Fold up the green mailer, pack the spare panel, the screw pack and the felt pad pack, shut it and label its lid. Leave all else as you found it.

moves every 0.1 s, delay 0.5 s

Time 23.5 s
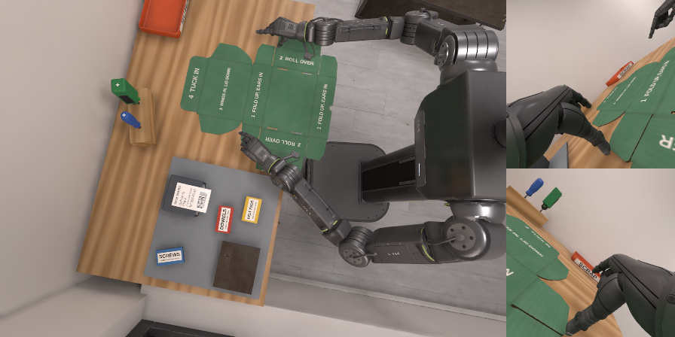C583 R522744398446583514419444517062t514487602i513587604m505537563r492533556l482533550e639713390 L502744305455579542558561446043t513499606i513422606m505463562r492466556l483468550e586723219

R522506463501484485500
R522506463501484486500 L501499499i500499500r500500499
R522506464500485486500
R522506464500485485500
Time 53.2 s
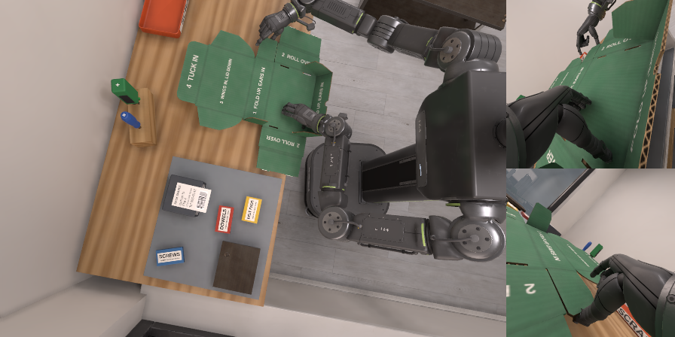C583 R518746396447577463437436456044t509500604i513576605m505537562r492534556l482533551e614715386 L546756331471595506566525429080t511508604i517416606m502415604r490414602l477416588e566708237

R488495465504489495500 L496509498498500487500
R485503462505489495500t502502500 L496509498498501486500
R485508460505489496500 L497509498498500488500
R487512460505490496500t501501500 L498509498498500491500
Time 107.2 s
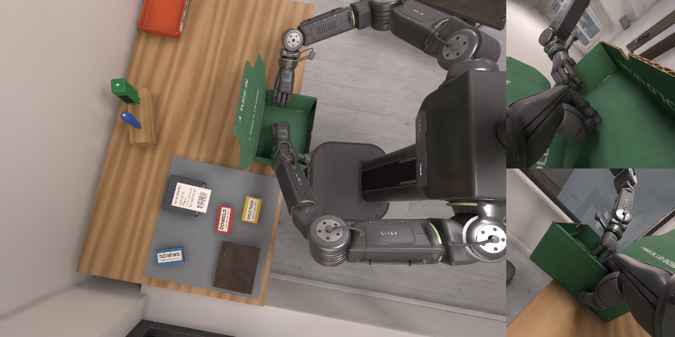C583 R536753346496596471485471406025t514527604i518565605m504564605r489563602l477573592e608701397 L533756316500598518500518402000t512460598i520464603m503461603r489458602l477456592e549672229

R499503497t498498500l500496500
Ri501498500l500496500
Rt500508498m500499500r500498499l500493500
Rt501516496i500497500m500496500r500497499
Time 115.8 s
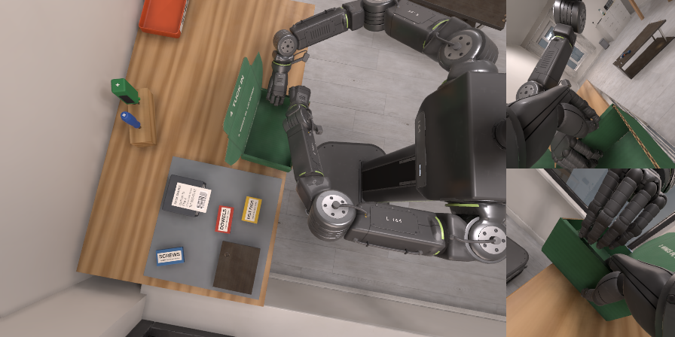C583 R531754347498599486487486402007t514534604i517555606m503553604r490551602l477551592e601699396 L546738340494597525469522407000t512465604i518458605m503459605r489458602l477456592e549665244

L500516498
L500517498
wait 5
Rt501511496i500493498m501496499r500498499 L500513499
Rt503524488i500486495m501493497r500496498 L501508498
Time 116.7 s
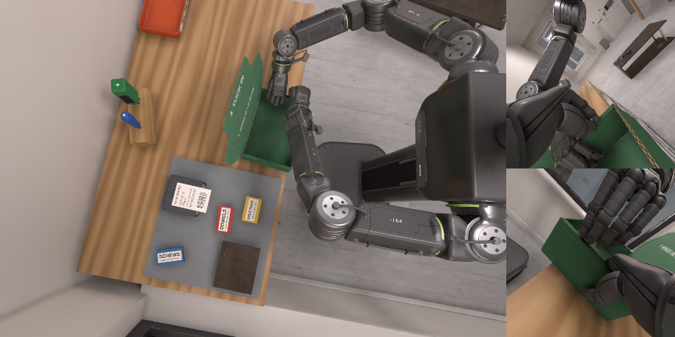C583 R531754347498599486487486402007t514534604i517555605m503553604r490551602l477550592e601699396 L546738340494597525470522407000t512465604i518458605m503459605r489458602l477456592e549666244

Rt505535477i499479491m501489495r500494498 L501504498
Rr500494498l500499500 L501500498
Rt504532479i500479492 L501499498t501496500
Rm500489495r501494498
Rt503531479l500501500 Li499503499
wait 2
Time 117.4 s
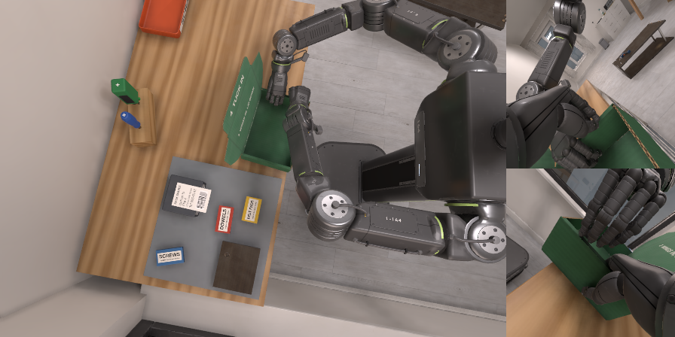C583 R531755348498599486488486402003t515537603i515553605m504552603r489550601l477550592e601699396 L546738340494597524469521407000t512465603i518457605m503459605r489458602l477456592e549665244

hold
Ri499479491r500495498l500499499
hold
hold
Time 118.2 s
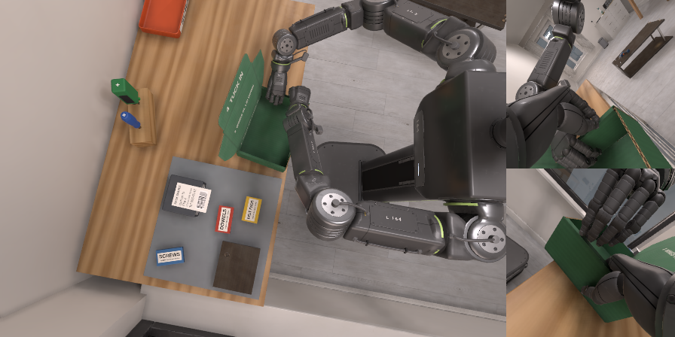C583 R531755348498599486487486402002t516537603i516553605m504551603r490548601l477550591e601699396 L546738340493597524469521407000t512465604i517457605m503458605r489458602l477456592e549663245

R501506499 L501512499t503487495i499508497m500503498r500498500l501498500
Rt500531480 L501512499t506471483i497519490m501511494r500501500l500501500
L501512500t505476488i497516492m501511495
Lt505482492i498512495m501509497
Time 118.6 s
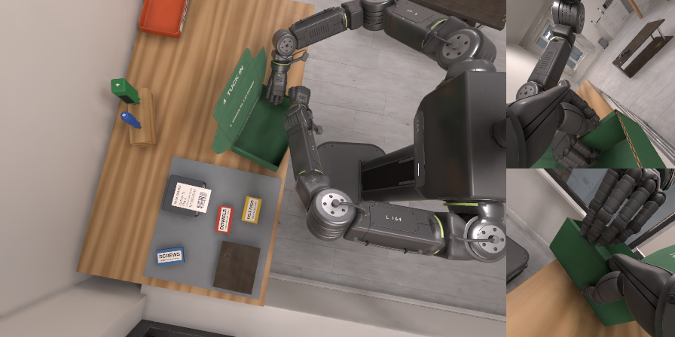C583 R531755348498599486487486402002t516537603i514553605m503550603r489547601l477550591e601699396 L546738340493597524469521407000t511465604i517458606m503458605r489458602l477456592e549663245

Lt505488495i499507497m503507498
Rt499530480 Lt504494498i499504499m502505499
Rt498528483i503481492m501492496 Lt503495499i499503499
R500504499t496520489i503485494m501494497r500498499
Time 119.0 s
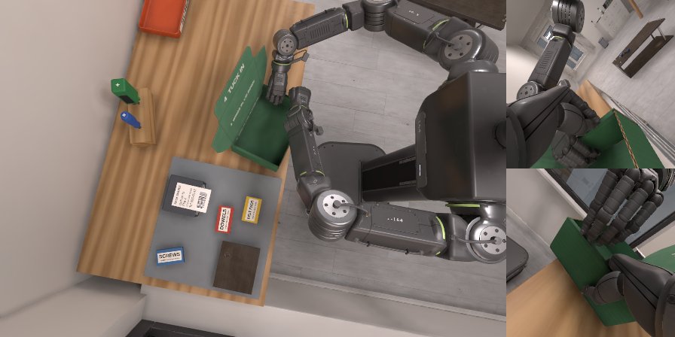C583 R531755348497599486487486402002t516537603i514553605m503550603r489547600l477550591e601699395 L546738339493597524469521407000t510462603i518461604m502457605r489460602l477458592e549664245

R500502499t494512495i503489497m500496499r500499500l500501501
R501500499t494509496i501492498m500498499r501500500
R501499499t494507497i501494498r500501500
Rt496506498i500495499
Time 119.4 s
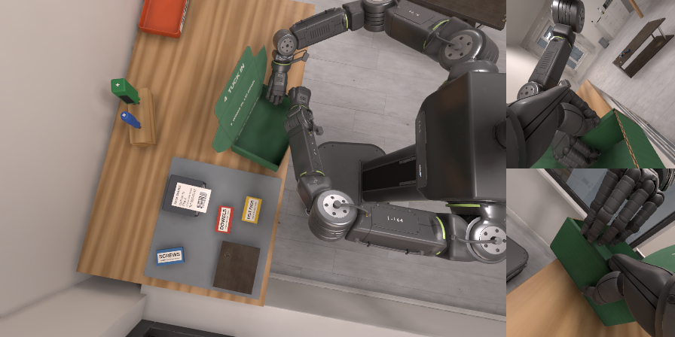C583 R531755348497599486487486402002t515537603i514553605m503550603r489547600l477550591e601699395 L546738340492597525469521407000t511463603i518461604m503458606r489462602l477460592e549664245

Rt496505498i500496499m500499500r500502501
Rt497504498i500497499m500501500r500502501
Rm500501501r500502501
Rt498504499
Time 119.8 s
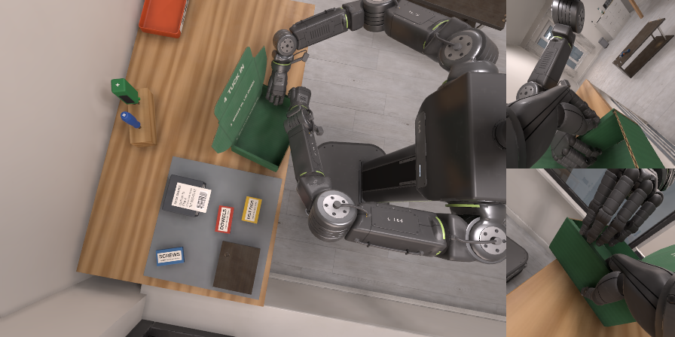C583 R531755348498599486487486402004t515535604i518554605m504550603r490547601l477551592e601699395 L546738339492597524469521407000t510463604i518460605m502458606r489462602l477460592e549664245

Rt498503499m500502501
Rm500502501 L500513500
L500514501
L500515502
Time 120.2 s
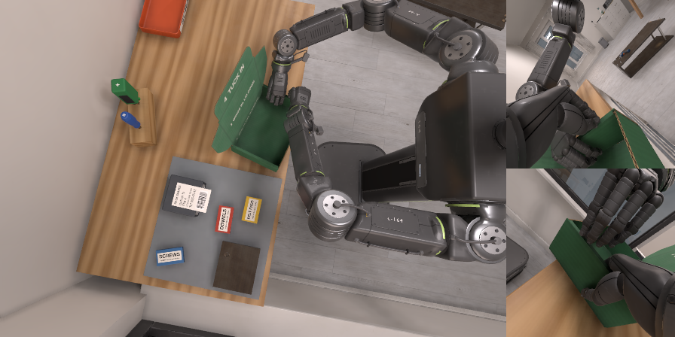C583 R531754347498599486487486402006t514534604i518554605m504551603r490549601l477551592e601699396 L546738340492597524469521407000t510463604i518460605m502458606r489462602l477460592e549664245

L500516502
Ri500497499
hold
L499516500
Rt499503499
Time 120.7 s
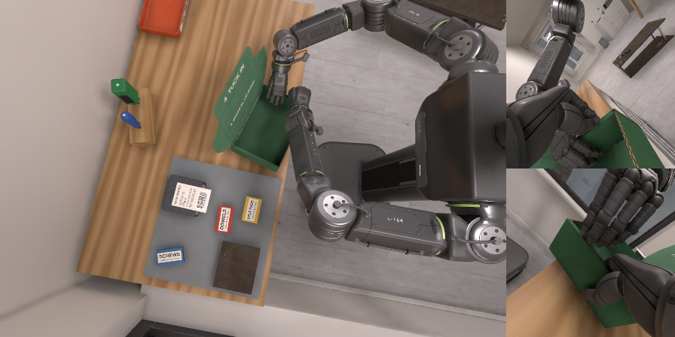C583 R531754347498599486487486402007t514534604i518554605m504553604r490549602l477551592e601699396 L546738340492597525469521407000t510463604i518460605m502458606r489462602l477460592e549664245

hold
hold
R499500501t500507498i499496500m500499500 L499510499
R499499501t502520492i499490498m500496499r500499500 L499504499
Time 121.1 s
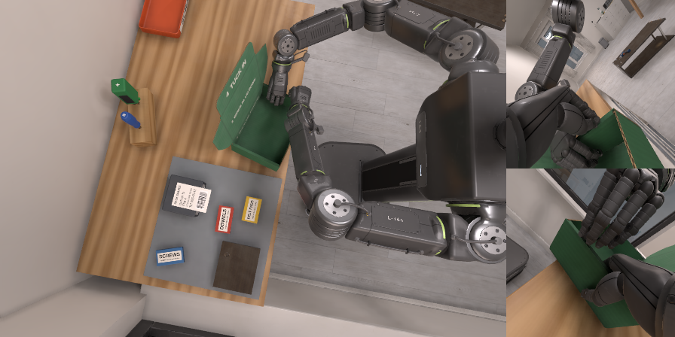C583 R531754347498599486487486402008t514533604i518554605m504553605r490549602l477551592e601699396 L546738340492597525469521407000t510463604i518460605m502458606r489462602l477460592e549665245

R499498500t504531482i499482493m500492497r500497499l500499500 L500498499
Rt505535477i499477490m500491496r501496499 L500492498499501499500
Rt504533478i499476489r501496499 L501481491501506499500
Rm500491495r501495498l500498499 L502472480503510499500t503500500i500498501m501499499r500496500l500498500
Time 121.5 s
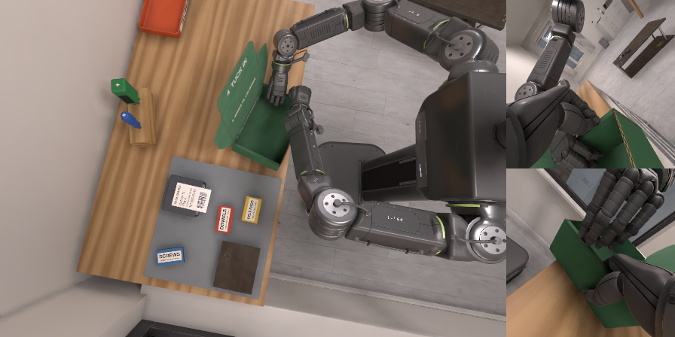C583 R531754347498599486487486402008t513533604i518554605m504553605r490549602l477551592e601699396 L546738341492597525469521407000t510462604i518460605m502457606r489462602l477460592e549665245

R503498498m500491496 L504476464506504497500m501499499l500496500
R501498498500499500500 L507487453508495494500t503499500i500499501m501500499
R499499499499496500500 L509497448509487492500t503494498i500503499m500502498l500498500
R497499500499492500500 L510501448510483492500t503491497i499505498m500503498
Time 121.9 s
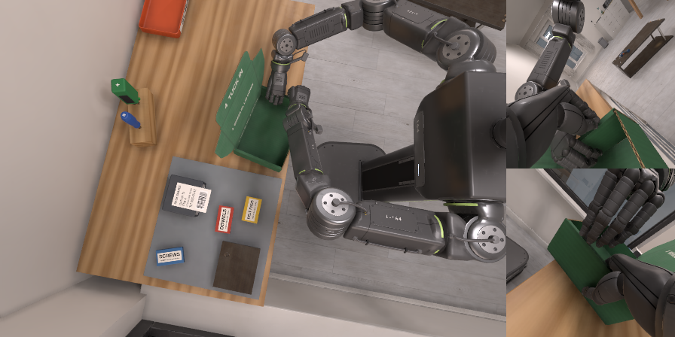C583 R530754348498599486487486402003t515537603i518554606m503552604r489549602l477550592e601699396 L545738340493597524469520407000t510464604i518461605m503459606r489462602l477460592e549663245

R496500501500489500500 L510503450510482492500t503489496i499506498m500504498
R495500501500488501500e481496490 L510504451510482492500t502497499i499502499m500502499
R495499501500487501500e480492491 L510504451509482494500t502498499
R496499500500488500500e480490492 L510504451509481496500t502500500i500501500
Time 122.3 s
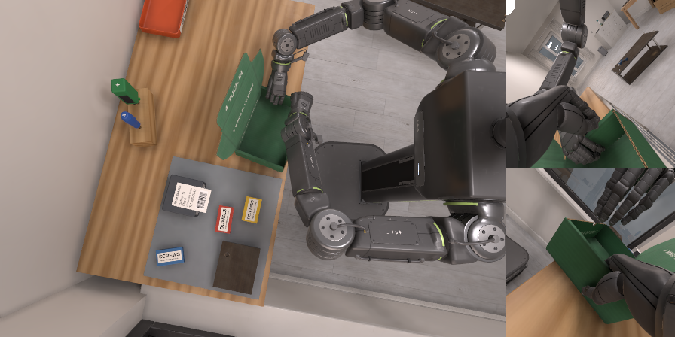C583 R531754348498599487488486402003t515537603i518554605m503551604r490548602l477548591e601699396 L547730330497595530466527410000t511464604i518458605m503457606r489458602l477457592e548662231

R497499500500492500500e484494494 L510505453508480499500t502498499
L509505456508480501500e529511454
L509505458507480503500
L509505459506480504500t502497499
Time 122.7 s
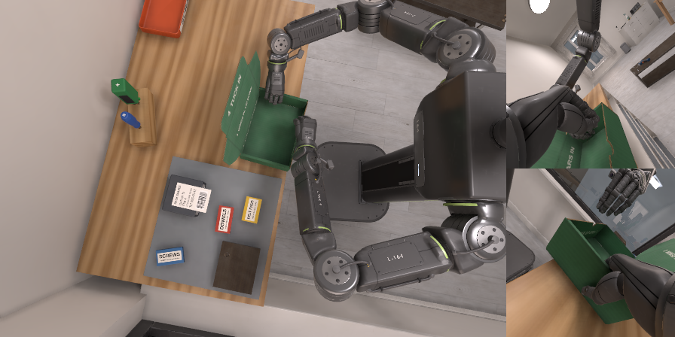C583 R529754348500599486497486401003t515537603i518554605m503551604r490548601l477548591e597699393 L549730315498592540486539409000t511462604i518459605m503458605r489458602l477456592e552665209

L509505460506480505500
L509505460506480505500
L508506460506480506500i501500500
L508506460506480505500
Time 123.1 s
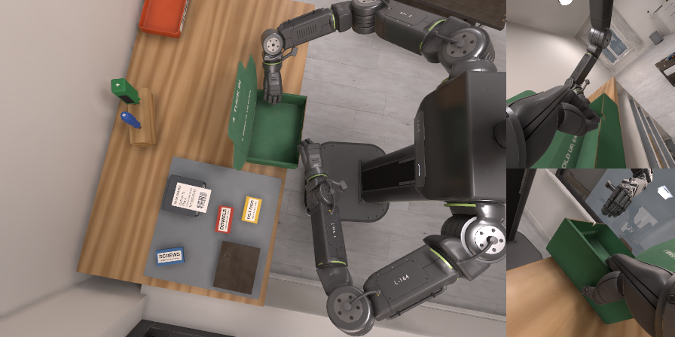C583 R527754348501599486510486401003t515537603i518554605m503551604r490548601l477548591e592696392 L552732296489586549511550414000t510464604i518459605m503458605r489458602l477456592e561669190

L508506461506480505500
Rt503532479i498476489m501491496 L508506461506480505500t501498499
L508505461507480506500
L508505461507480506500
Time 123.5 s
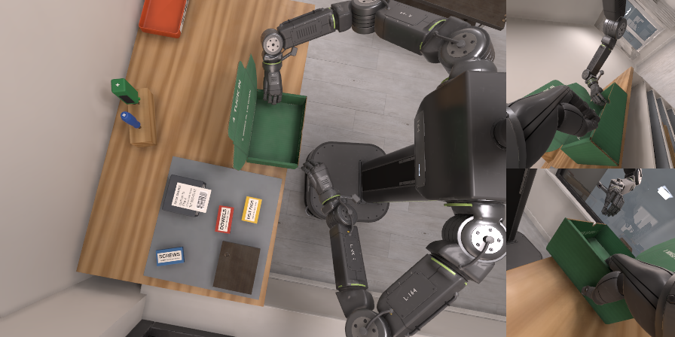C583 R528754348501599486510486401003t515537603i518554605m503551604r490548601l477548591e592696392 L555733282472581551529558424000t510464604i518459605m503458605r489458602l477456592e575674177

L508505461506480506500
L508506462506480505500
L508506462506480505500
L508506462506479505500e520509496
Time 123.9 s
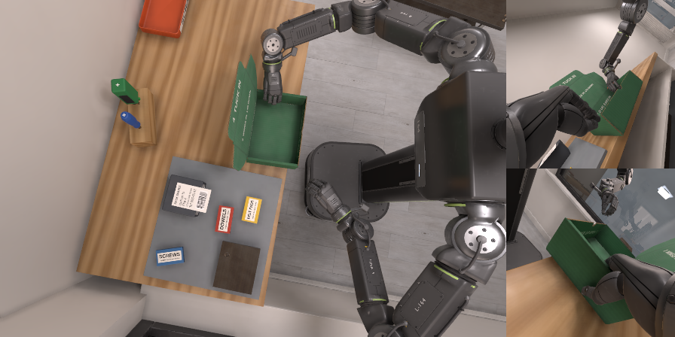C583 R528754348502599486510486401003t515537603i518554605m503551604r490548601l477548591e592696392 L557735267455575547543565437000t511464604i519459605m503458605r489458602l477456592e589678168

L507506462506479506500e522510496
L507506462506479506500e521511497
L507505464506481505500e520509498
L506505468505482505500e526511498
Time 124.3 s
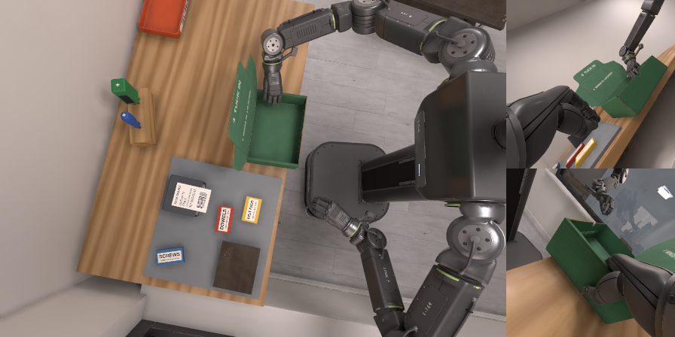C583 R528754348502599486510486401003t515537603i518554605m503551604r490548601l477548591e592696391 L559737253439568540551573455000t511464603i519459605m503458605r489458602l477456592e598680164

L505504475504486503500e527509498
L503503485502492502500e518506499
Rt503531480i498475488r500495498
hold
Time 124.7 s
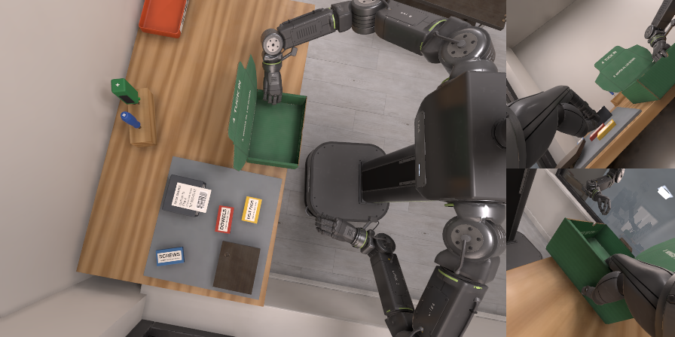C583 R528754348501599486510486401003t515537603i518554605m503551604r490548601l477548591e592696391 L561739239426561528555579474000t511464603i519459605m503458605r489458602l477456592e606683162

hold
hold
hold
R502499500
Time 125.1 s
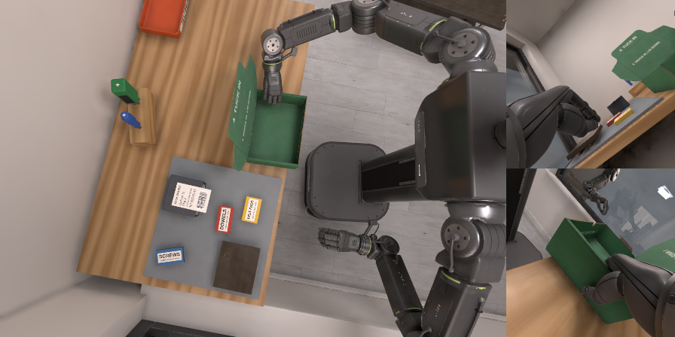C583 R528754348502599486510486401003t515537603i518554605m503551604r490548601l477548591e592696391 L562740229419556517555583488000t511464603i519459605m503458605r489458602l477456592e614685162

R502499500
R502499500
hold
hold
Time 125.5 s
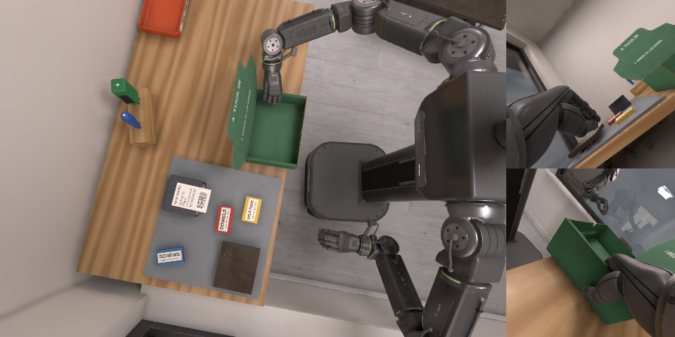C583 R527754348502599486510486401003t515537603i518554605m503551604r489548601l477548591e592696391 L562740229419556517555583489000t511464603i519459605m503458605r489458602l477456592e615686162

Lt501499500i500498501
Lt501509502i501487503m500494502r501503498l501501499
Lt499527503i503470503m500479504r502512486l505507494
Lt499537501i503463500m500461502r503514468l508514479
Lt501538498i500466497m502461499r501507461l506512466
Lm503475497r500497470l501504468
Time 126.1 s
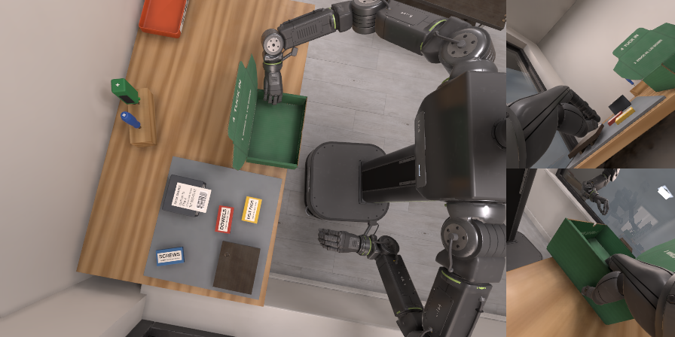C583 R528754348501599486510486401003t515537603i518554605m503551604r489548601l477548591e592696392 L562740229419556517555583489000t511464603i519459605m503458605r489458602l477456592e614686162

Li499489497m502487497r499494485
Rt502531481m501491496r501495498 Li499495498m501494498r500497495
Li500497499r500499498l500500498
Li500499500l500500498
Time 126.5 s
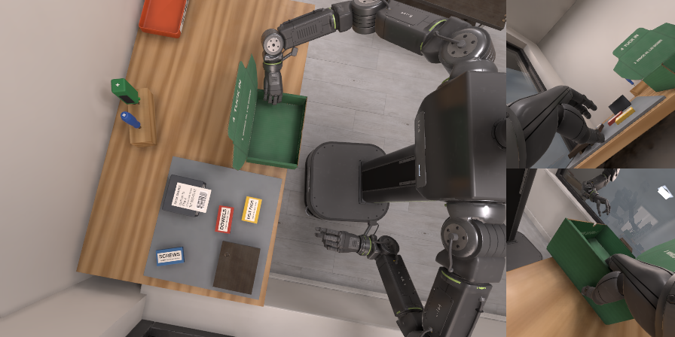C583 R528754348502599486510486401003t515537603i518554605m503551604r489548601l477548591e592696392 L562740229419556517555583489049t510491606i522428608m503431609r492472579l483467579e614686162

hold
Li500500501
hold
Ll500499499
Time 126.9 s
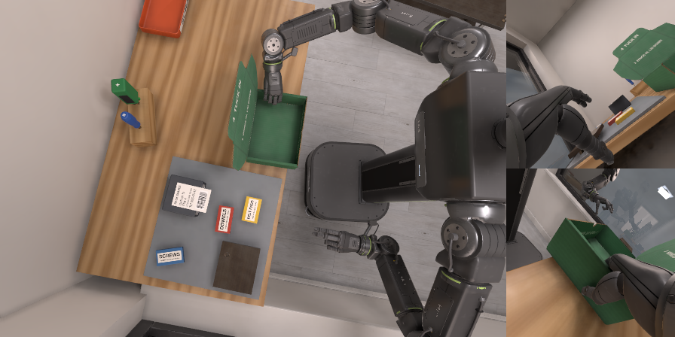C583 R528754348502599486510486401003t515537603i518554605m504551604r490548601l477548591e592696392 L562740229419556517555583489080t512510603i520412604m505412605r492467556l483468553e614686162

hold
B504500500
B514499500
L500500501 B527499500
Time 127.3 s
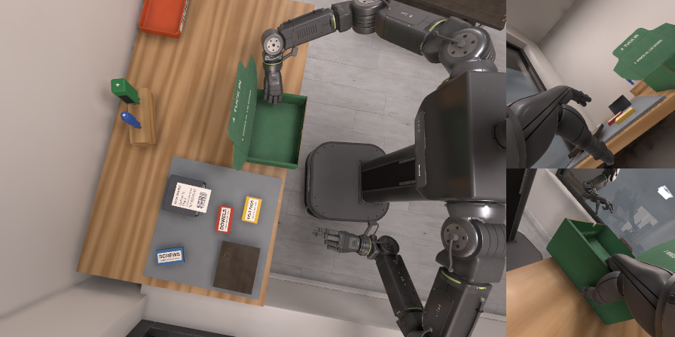C583 R528754348502599486510486401003t515537604i518554605m504551604r490548601l477548591e592696392 L562740229419556517555583489080t512510603i520411604m505411605r492466556l482468551e614686162

B538498499
B546498499
B549498499
B547498499
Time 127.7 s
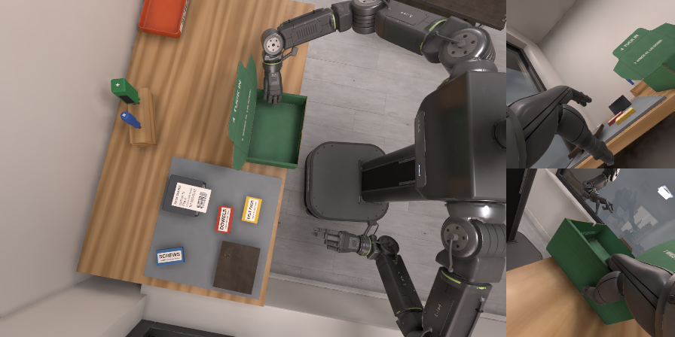C583 R527754348501599486510486401003t515537604i518553605m504551604r490548601l477548591e591696392 L562740229419556517555583489080t512510603i520413605m505411605r492466556l482467550e614686162

B541498499
B531498500
R504497500 B519499500
hold
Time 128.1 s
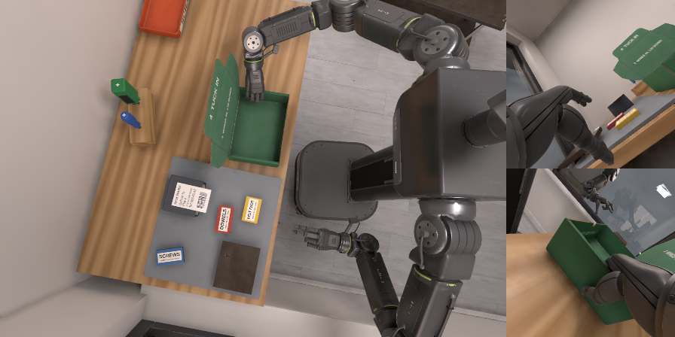C583 R509754350501599486510486401003t515537604i518553605m504551604r490548601l477548591e576696393 L544740231419556517555583489080t512510603i520413605m505411605r492466556l482467550e598686164

hold
hold
hold
hold
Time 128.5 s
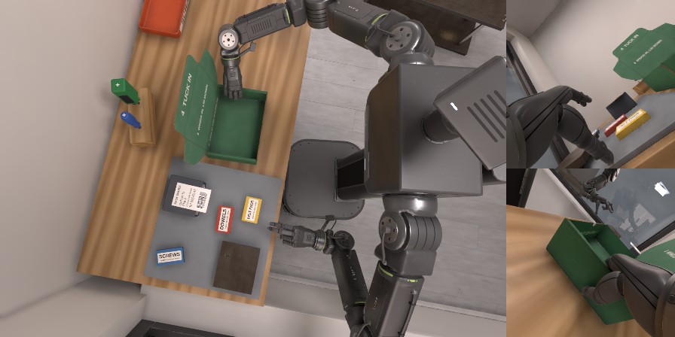C583 R493754353502599486510486401003t515537604i518553605m504551604r490548601l477548591e559696396 L527740233419556517555583488080t512510603i520413605m505411605r492466556l482467550e580686166

hold
Rt502530482m500492496r500494497
hold
hold
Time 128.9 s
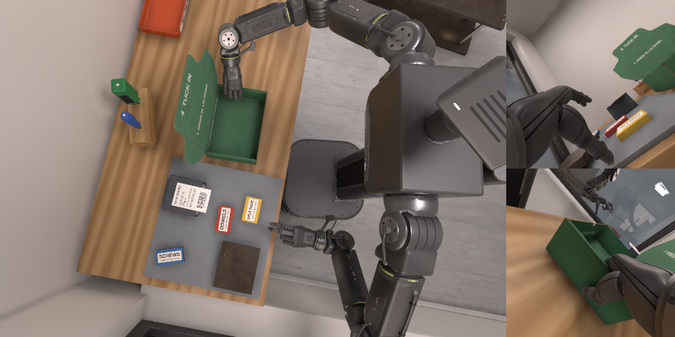C583 R493753353501599486510486401003t515537604i518553605m504551604r490548601l477548591e557696396 L528740233419556517555583488080t512510603i520413605m505411605r492466556l482467550e579686166

hold
hold
R501499500500500500500t501521490i499483493m500495498r501497499 L497489483501500503500t500497501i500504500m500504500e506484493
R501499500t500505498i500496499m500499499r500499500 L493478465501500505500t500491501i500509500m500510500e511466487
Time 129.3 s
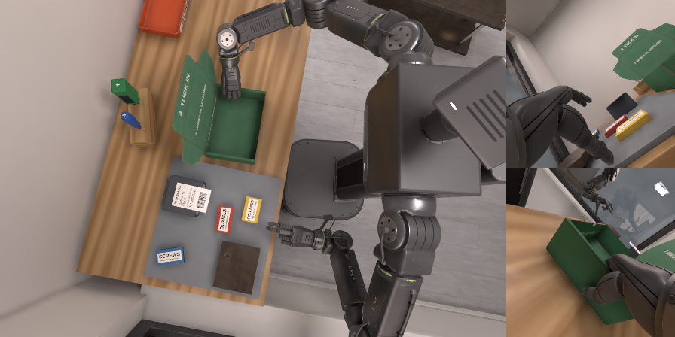C583 R493754353502599486510486401003t515536604i518553605m504551604r490547601l477548591e557696396 L527740233419556517555583488080t512510603i520413605m505411605r492466556l482467550e578686166

Rt500499500i500501500m500501500r500501500l500501500 L491473455501500507500t500489501i500511500m500513500
Rt500499500i500502500m500502500r500501500l500502500 L490474453501500507500t500488500m500512500
Rt500499500i500502500m500502500r500502500l500503500 L489487453501500506500t500489500i500508499m500512500e507471493
Rt500498500i500502500m500503500r500503500l500503500 L488504450501500504500t500489500i500511500m500512500e507484496
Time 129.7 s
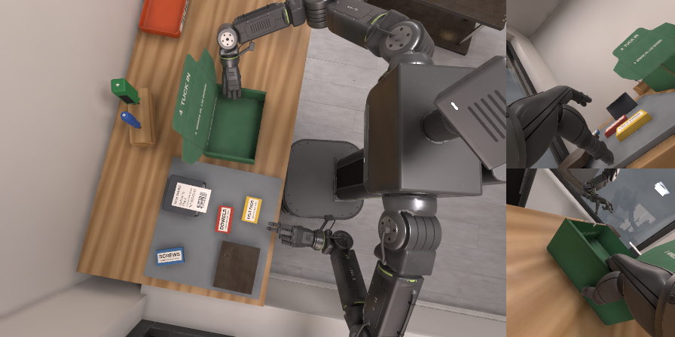C583 R493754353502599486510486401003t515536604i518553605m504551604r489547601l477548591e557696396 L527740233419556517555583489080t512510603i520413605m505411605r492466556l482467550e578686166

R501487500t499490500i500506500m500507501r500507500l500508500 L489520451t500488500i500512500m500511500e506502500
R501469500t499482500i500511500m500513501r500509500l499511501e501484511 L488530451t501491500i500503500m500502500r500500499l500500499
R501454500t498479500i500515500m500517501r500514501l499514501 L485539462t500501500i500501500m500501500
R502449501t499479500i500517500m500518500r500517501l499517501 L481545475t500498500i500502500m500502500
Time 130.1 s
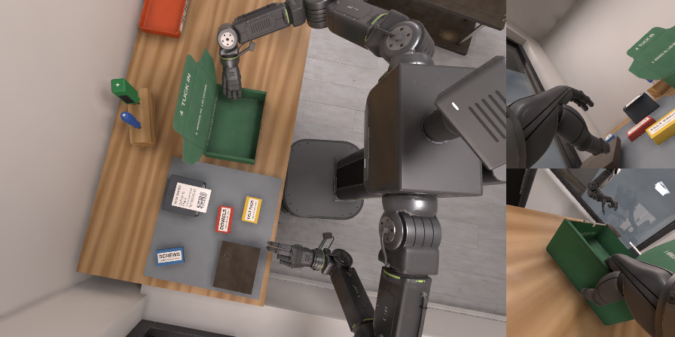C583 R493754353502599486510486401008t515534604i518556606m504552604r489549601l478549591e557696396 L523731217415549518548587490060t512498605i520425605m505424605r492466556l482467550e582673162

R504457505498505500500t499480500i499517500m500518500r500521501l500517499 L483537488t501491498i499506499m500506499
R507472510496512501500i499511500m500511500l501512498 Lt500500499i500501500m500501500l500500501
R511484514494518501500i500504500m500505500r500510499l500508497 L497507500t500496500i500502500m500502500
R513488516493520502500i500498500m500499500l500504498 L501501501t500503501i500499501m500499501
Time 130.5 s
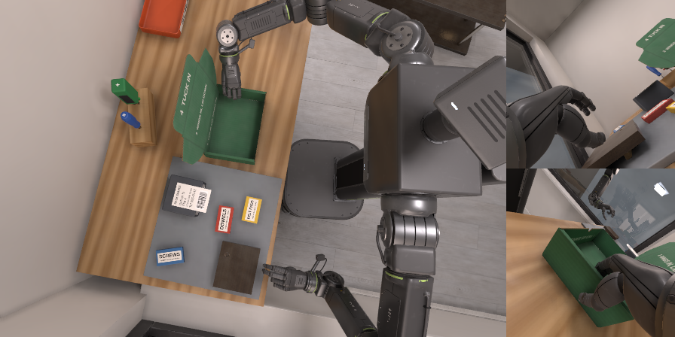C583 R493747353501599486509486401028t514522604i518564606m504562605r489556601l477559592e557694397 L518738200414547519546588490038t513486605i520435605m505434605r492466555l482467550e584671161

R511489517493521502500
R509490516493520502500 Lt500501500
R506491515494520502500
R504491515494520502500
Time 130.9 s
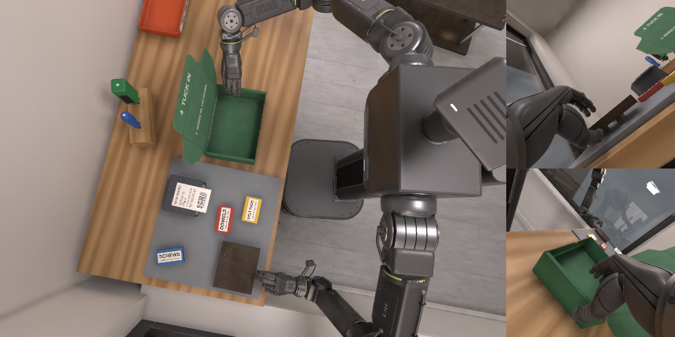C583 R494734354499599484501484401069t513500605i517583606m504581606r489578603l477578591e560688403 L513749195414547519546588490032t513483604i520438605m505437605r492466555l482467550e585682164

R500490515493521502500
R497490514493521502500
R493490514493521502500
R489491513494520502500
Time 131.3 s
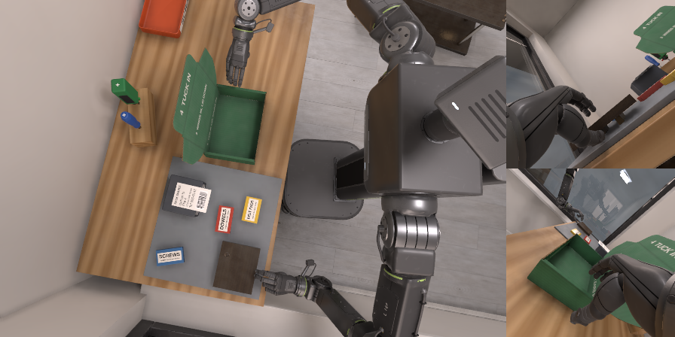C583 R497730360492597477477476406068t513499604i518580606m504580606r489580602l477578591e573684410 L513749195414547519546588490034t513484604i519437606m505437606r492466555l482467550e585683164

R487490513494520502500
R486490513494521502500
R486490512493521503500
R485490512494521503500
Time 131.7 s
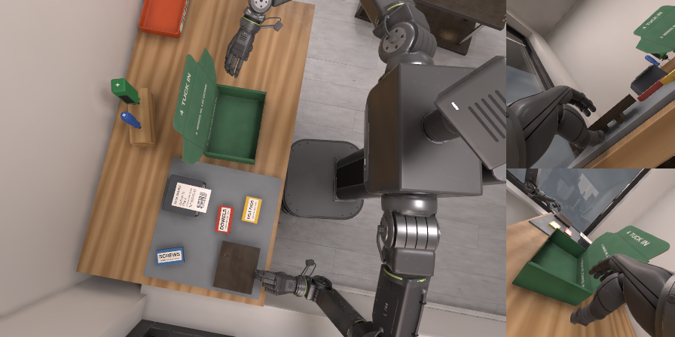C583 R496727365483595473454468417068t513499604i518580606m504580606r489580602l477578591e582678414 L513749195414547519546588490034t513484604i519437606m505437606r492466555l482467550e585683164

R485491512494521502500
R485491512494521502500
R485490513494521502500
R485490512494520502500
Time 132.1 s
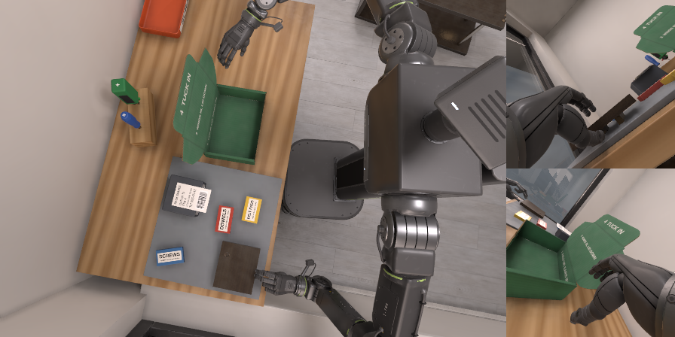C583 R491723370474592471435461434068t513499604i518580606m504580606r489580602l477578591e585675416 L513749195414547519546588490034t513484604i519437606m505437606r492466555l482467550e585683164

R487491511494518502500
R489492509495516502500e497493501
R491492507495514502500
R490491507495514502500
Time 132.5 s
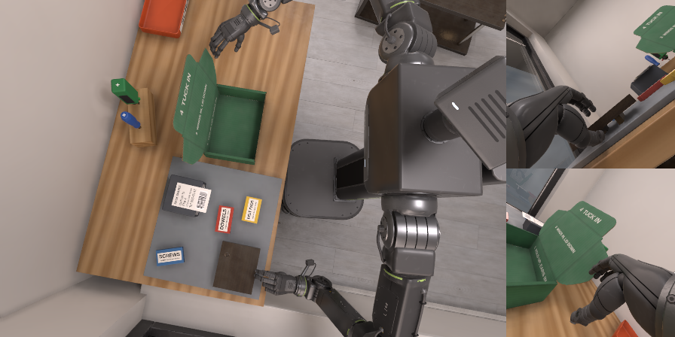C583 R485720374466590472423456454068t513499604i518580606m504580606r489580602l477578591e587673417 L513749195414547519546588490034t513484604i519437606m505437606r492466555l482467550e585683164

R487491509495517502500
R485490513494520503500
R484490514494522503500
R484490514494522503500
